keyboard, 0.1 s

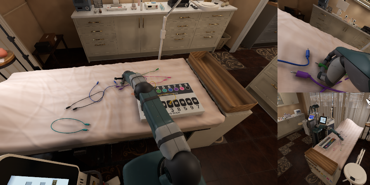R -152 803 811, -27 96 0, -1 0 100, 0, tips 19 35 106, 19 55 107, 7 44 66. Base. Head -12 49. Camera 798, 0 75 66, 100 0 0

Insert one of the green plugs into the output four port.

> r2 q3 l2 thumb 0 1 0 index 0 -2 0 middle 0 0 -1
